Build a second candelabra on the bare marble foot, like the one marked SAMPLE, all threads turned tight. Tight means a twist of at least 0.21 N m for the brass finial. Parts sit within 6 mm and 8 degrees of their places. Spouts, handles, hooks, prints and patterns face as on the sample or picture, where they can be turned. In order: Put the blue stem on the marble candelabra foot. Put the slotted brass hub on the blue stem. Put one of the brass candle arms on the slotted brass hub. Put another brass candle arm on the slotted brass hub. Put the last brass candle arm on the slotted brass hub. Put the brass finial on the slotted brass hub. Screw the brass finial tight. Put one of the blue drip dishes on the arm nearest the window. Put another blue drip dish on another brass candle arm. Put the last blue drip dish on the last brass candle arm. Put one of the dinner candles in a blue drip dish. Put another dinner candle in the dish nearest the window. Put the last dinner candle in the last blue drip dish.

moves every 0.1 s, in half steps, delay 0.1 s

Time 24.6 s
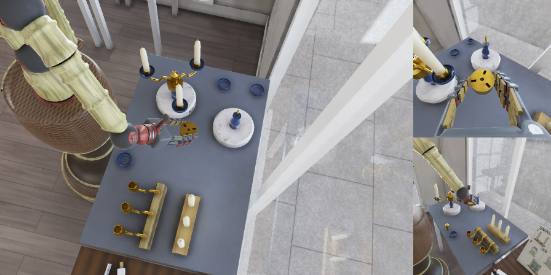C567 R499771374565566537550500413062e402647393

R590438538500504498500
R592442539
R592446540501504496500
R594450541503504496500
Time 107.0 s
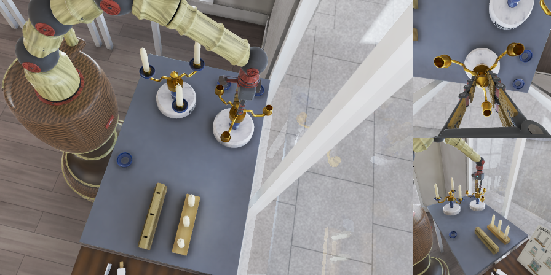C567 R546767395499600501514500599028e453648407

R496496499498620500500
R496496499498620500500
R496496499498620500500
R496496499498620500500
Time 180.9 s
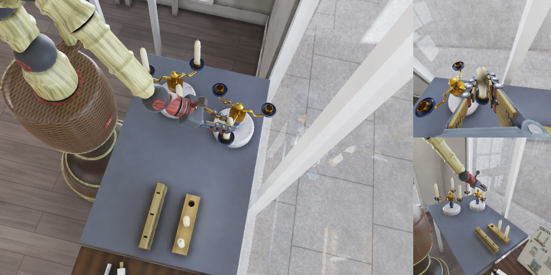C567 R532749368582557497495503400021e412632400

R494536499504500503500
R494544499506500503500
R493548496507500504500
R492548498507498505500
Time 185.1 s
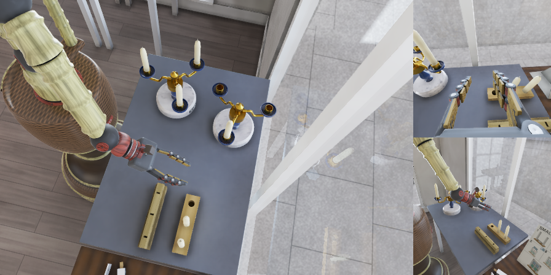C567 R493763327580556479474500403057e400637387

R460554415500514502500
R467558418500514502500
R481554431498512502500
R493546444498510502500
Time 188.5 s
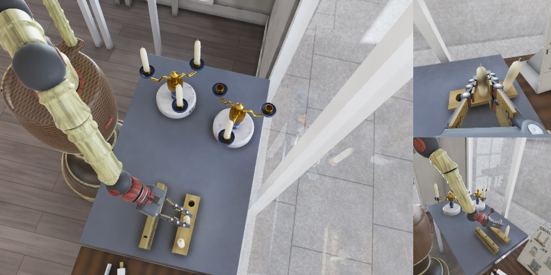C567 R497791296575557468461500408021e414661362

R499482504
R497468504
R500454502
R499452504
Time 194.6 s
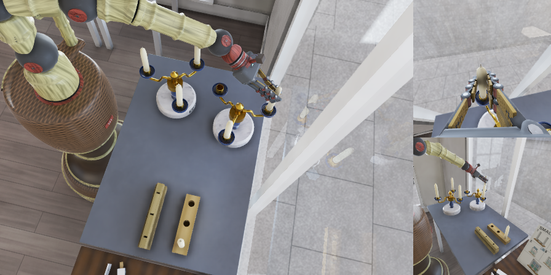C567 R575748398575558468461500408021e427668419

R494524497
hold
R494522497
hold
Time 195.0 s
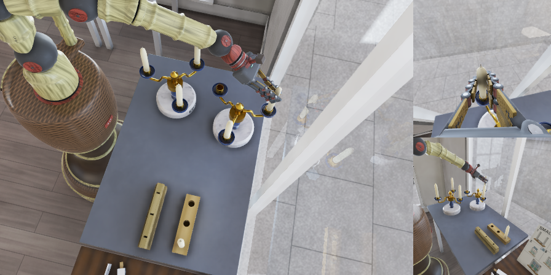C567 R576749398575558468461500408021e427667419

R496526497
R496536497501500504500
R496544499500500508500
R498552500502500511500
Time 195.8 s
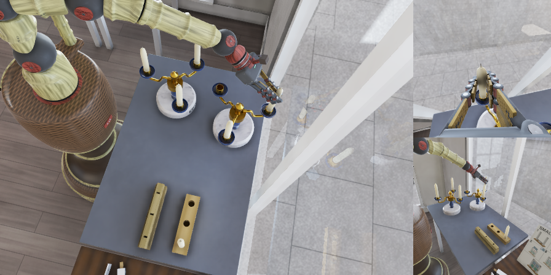C567 R577751398572562468461497408021e432666419

R493562496504500511500
R492558498
R490558498
hold
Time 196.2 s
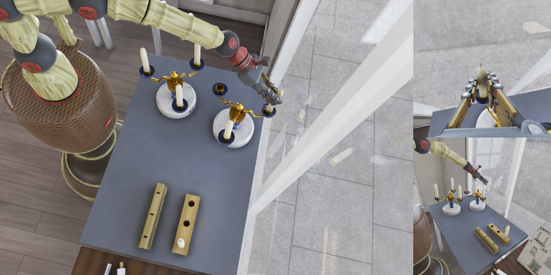C567 R578754398570564468462496408021e435665419

hold
hold
R490552498
R490556498
R490560498
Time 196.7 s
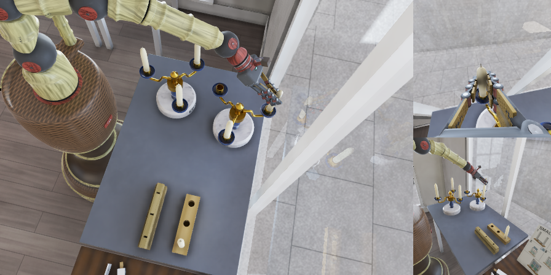C567 R577754398570564468462496408021e435666419

R491560496
R491564496
R491566496
hold
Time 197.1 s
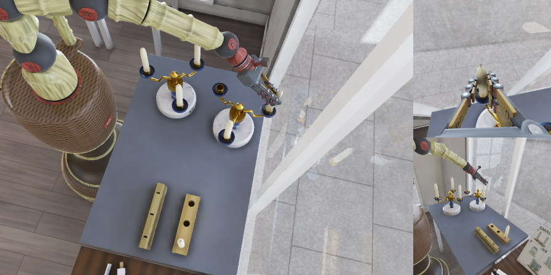C567 R578755398570564468462496408021e435667419

R491568496
R491570496
hold
hold
R489570496
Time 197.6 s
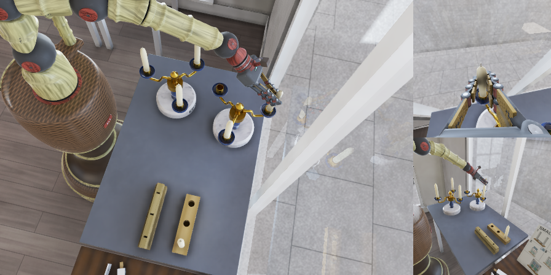C567 R578755398571563468462496408021e435668419

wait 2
R489560496505500505500
R487548495504500501518
R483538495503500496500
R480530496504500493500
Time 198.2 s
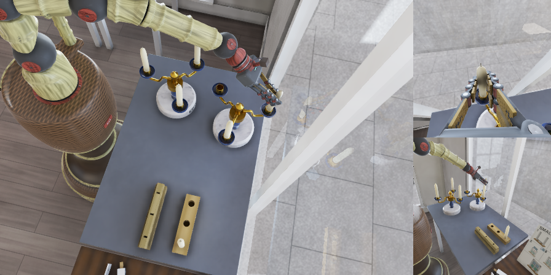C567 R577755398572562468462497408021e434668419

R482528497
hold
hold
R488492500500500498500
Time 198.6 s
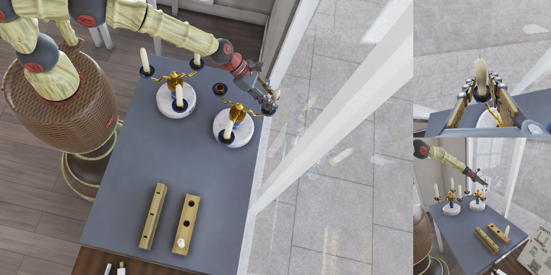C567 R576759398574560469462499408037e430672419

hold
hold
hold
hold
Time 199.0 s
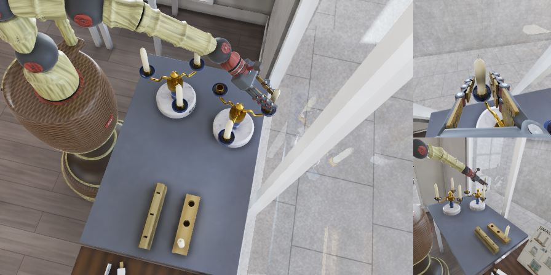C567 R575758398574560469462499408039e429672419

hold
R496498499
hold
hold
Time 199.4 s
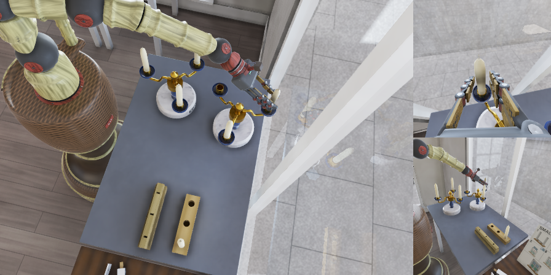C567 R575759398574560469462499408039e429672419

R485486505
R469470510
R452450515
R443438511
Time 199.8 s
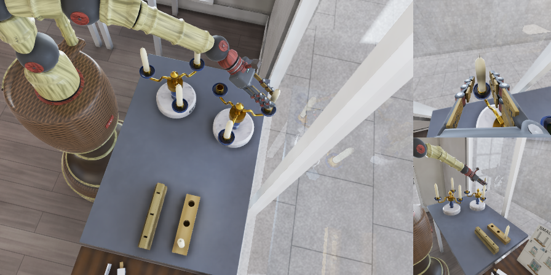C567 R572756399574560469462500408039e426670419

R435430489
R432424464498500502500
R431426437
R432436421498502500518
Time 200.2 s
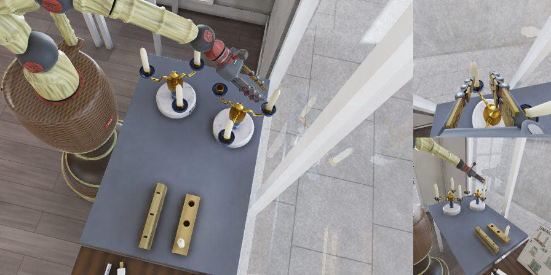C567 R559742396574559469462499408039e413660419

R432450409
R431460405498504500500
R429472403498504500500
R427482402498504498500
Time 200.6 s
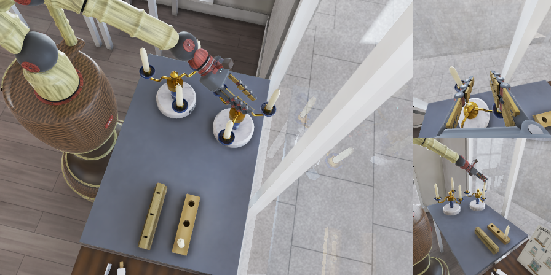C567 R546733378575558467461499408045e401650415

R428494400500504498500
R428500400500506498500
R427510402
R427518404498506500500
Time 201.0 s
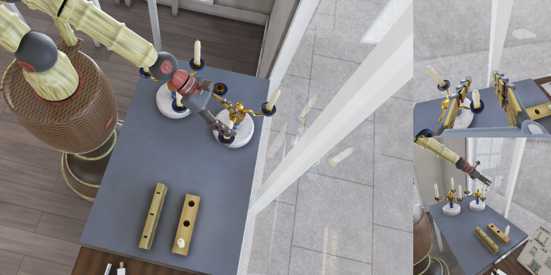C567 R532732359575557466458500409057e392646413

R429526405498506500500
R429530407498506498500
R430536409500506498500
R430542411500506498500
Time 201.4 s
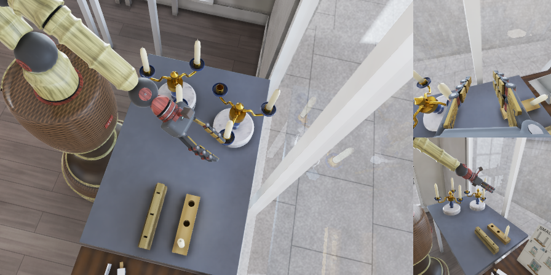C567 R518738340574556463456500410057e388647411

R431548413500506500500
R431552415500506500500e509524475
R435554418498506500500
R435560418498506500500
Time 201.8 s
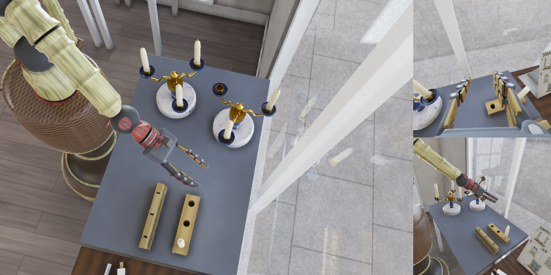C567 R505748322574555461453501412057e388652408

R436562420500506500500
R438564423500506500500
R441570425500506500500
R443574426500506500500
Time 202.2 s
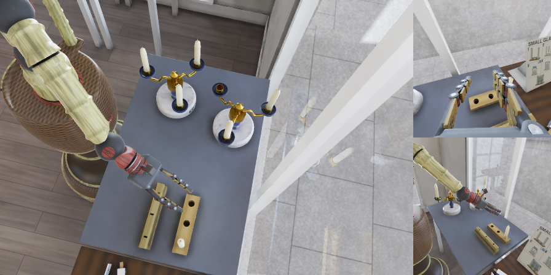C567 R493762306572555459450501413057e390658400

R447574426500506502500
R453576430500506502500
R465568438500506502500
R477560449500506502500
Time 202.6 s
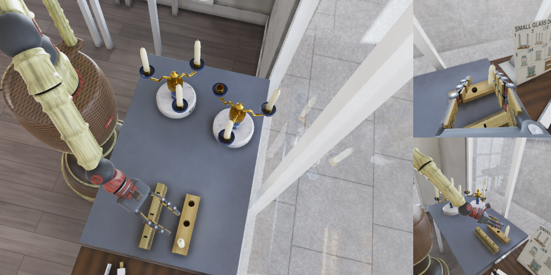C567 R483778291571556457448501415057e394665387

R491540464
R498524477498504502500
R502506490
R502500500
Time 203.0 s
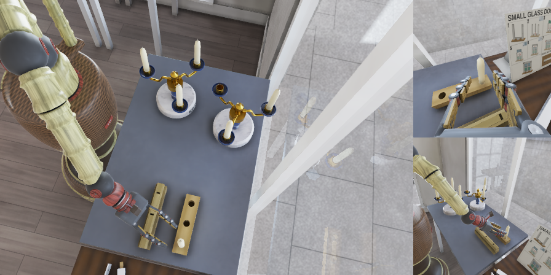C567 R481786284569557455446500416057e396672379

hold
R500498502
hold
hold
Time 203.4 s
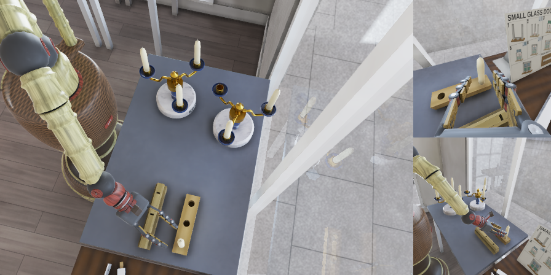C567 R482786284569557455445500416057e397673379

hold
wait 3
R501494506
hold
hold
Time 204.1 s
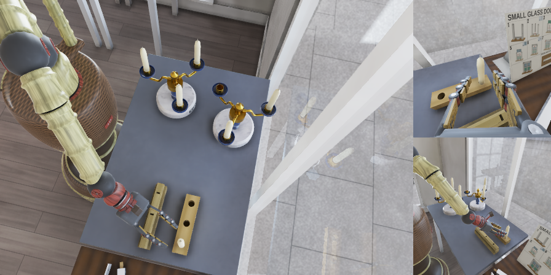C567 R482786284569557455445500416057e397673379

hold
R513498494
R529502487
R545512478
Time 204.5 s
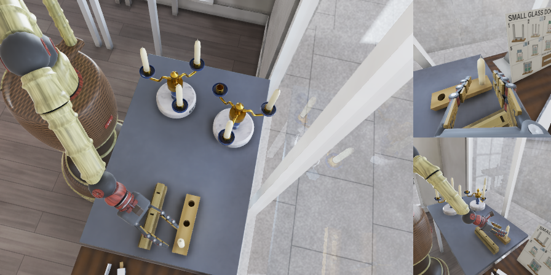C567 R483786283569557455445500416057e397673379

R548518475500500500474
R539516477
R523512486
R511502496
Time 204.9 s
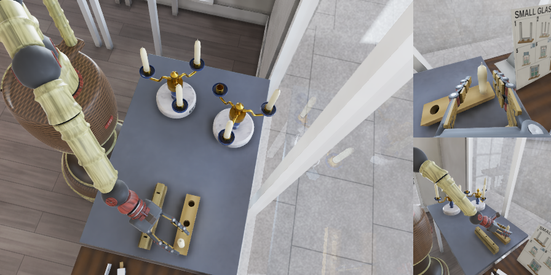C567 R492791278569557455445500416056e403678373

hold
hold
R497498504500500500472
hold
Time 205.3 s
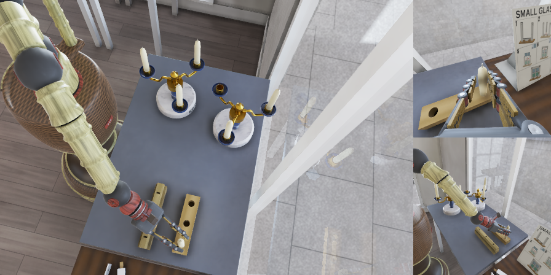C567 R493791278569557455445500416029e404679373

hold
hold
hold
hold
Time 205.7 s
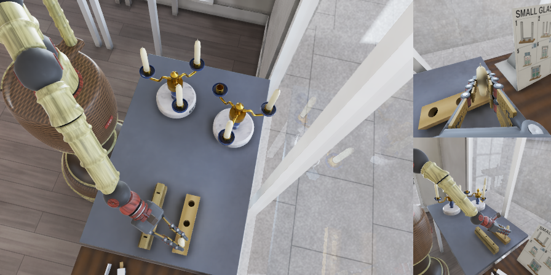C567 R493791278569557455445500416021e404679373

hold
hold
R500482502
R500468502
R500452502
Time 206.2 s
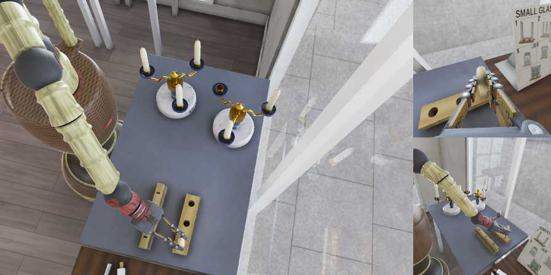C567 R493791278569557455445500416021e404679373

R499450506
R501444515500498500500
R507438528500496500500
R514430552500494500500
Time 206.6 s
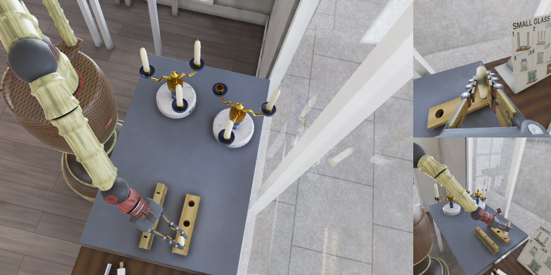C567 R493782279569557455445500416021e403672375

R519428577500494500500
R524432594500494500500
R527436603500494500500
R529444603500492500500
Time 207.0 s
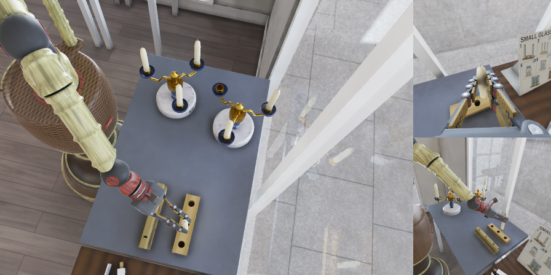C567 R497768292570557457448500414021e399662386

R530448606502492498500
R530452608502492498500
R528454607
R528456607500494500500
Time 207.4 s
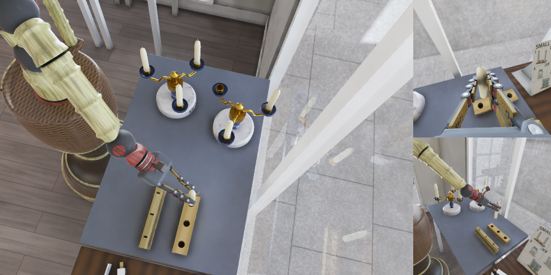C567 R502758313572557460452500412021e394655399

R529458610500492500500
R531458610502492498500
R529462610502492498500
R529464610502492498500e472488529
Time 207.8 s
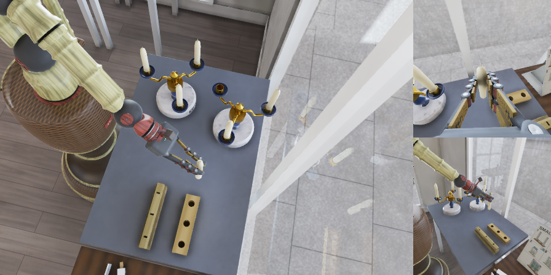C567 R508750334574556463455500411021e386652410

R528464607500492498500e473496525
R525468599502494500500
R521476588502494500500
R523476582502494498500e486506509
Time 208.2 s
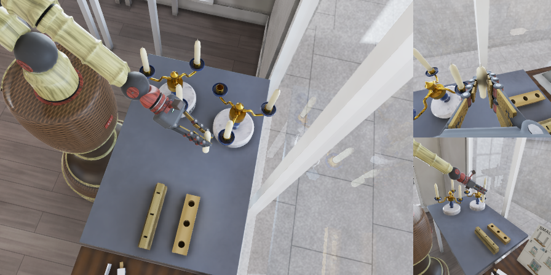C567 R514744355575557466459500409021e378653417

R523476590500492498500e491494504
R530474608500492500500e496486501
R532476616500492500500e498492500
R531476612502492498500
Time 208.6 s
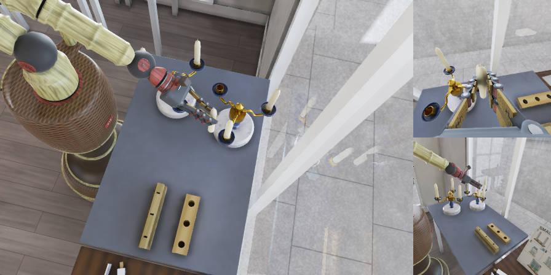C567 R519739374577556469463500407021e375654419

R529482610502490498500
R529486610500490500500
R531492610500488500500
R532502606500488500500
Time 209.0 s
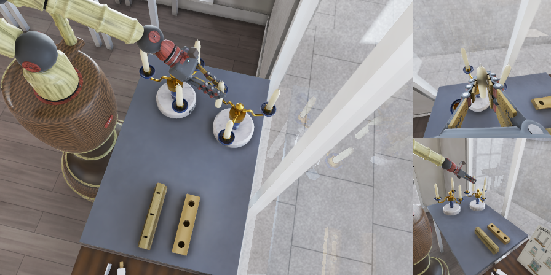C567 R525736396578556473468500405021e376654419

R529514589500488500500
R523522570500490500500
R516524544502492500500
R508518524502494500500
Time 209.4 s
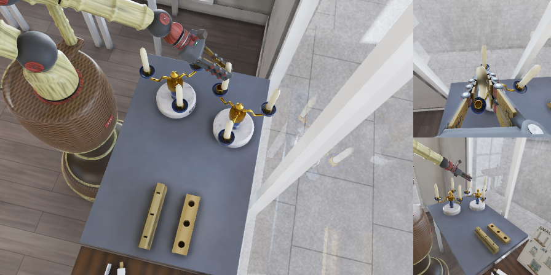C567 R532739415579557478474499403021e382655419

R500508508
hold
hold
hold
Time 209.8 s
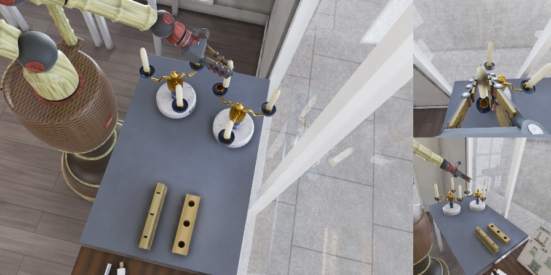C567 R533742419580557481477500403021e384656420

hold
hold
hold
R495496495
hold
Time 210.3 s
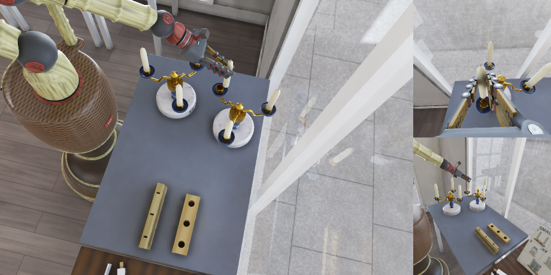C567 R533742419580557481477500403021e384656420

R497496495
hold
hold
hold
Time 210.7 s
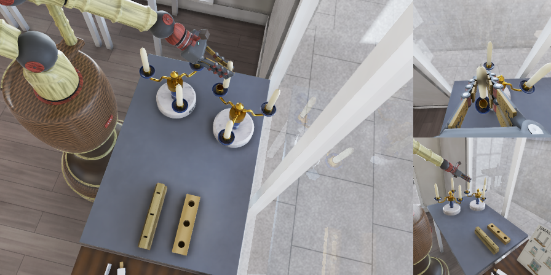C567 R533742418580557481477500403021e384656420

hold
hold
R496496499
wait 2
R483500503500500498500e498492500
R470506506499500496500
R466512508499500494500
R471518504
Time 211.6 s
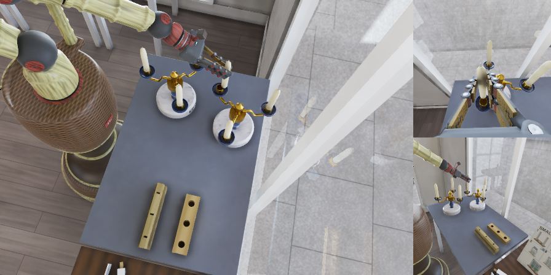C567 R531742419580556481477500403021e383654420

R484516501
R494512499
R498510500
R498508500
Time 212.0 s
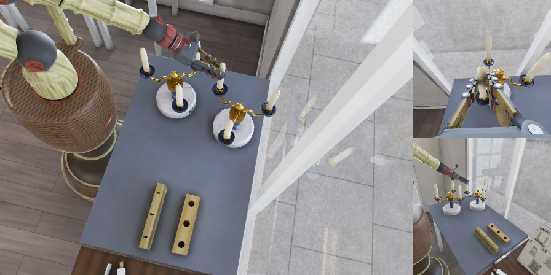C567 R527746419581555481477500403021e382654420

R498508500
R496512497
R496520497
R498524498
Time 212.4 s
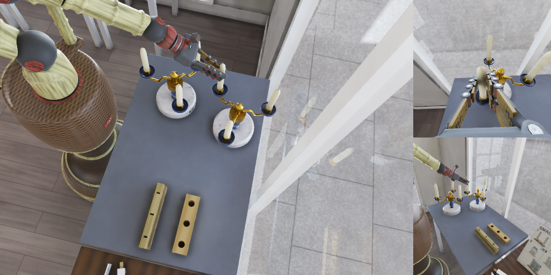C567 R527748420581555481477501403021e383654420

R498522498
hold
hold
hold
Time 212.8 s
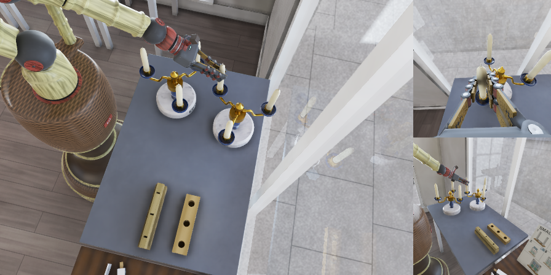C567 R527749420582554481477501403021e384654420

R498522498
R496530497
R496538499498500502500
R494546501496500501500
